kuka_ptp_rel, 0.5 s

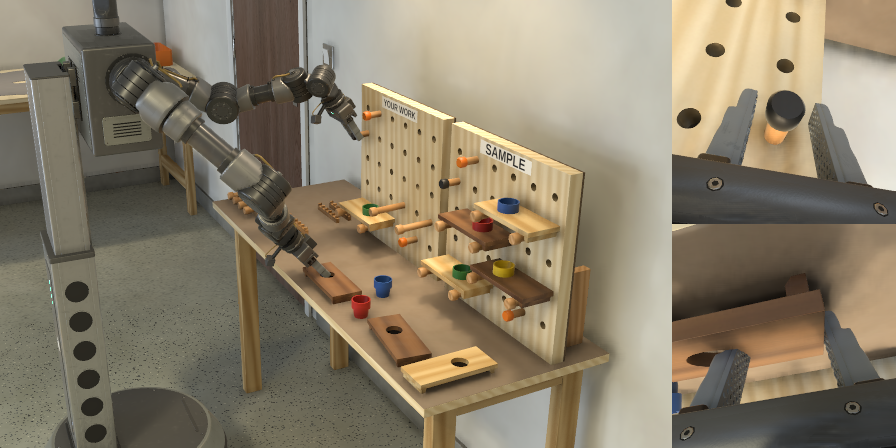R joints 47 33 -103 86 1 -52 99, 544 -214 20, 64 1 -77, -2 100 0, 54. L joints 58 -9 -26 56 -19 -82 48, 765 35 328, 54 2 -84, -4 100 0, 41. Torso joints 880. Base. Camera -312 -2285 1076, 37 85 -38, 92 -40 -1

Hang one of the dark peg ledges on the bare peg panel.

R: PTP_REL {A1 3.50, A2 4.39, A3 9.85, A4 12.25, A5 -16.61, A6 -7.15, A7 5.98}
R: GRIP(43.8)
L: PTP_REL {A1 -3.59, A2 -0.18, A3 4.28, A4 13.15, A5 -2.54, A6 -11.39, A7 -0.27}
L: GRIP(72.4)
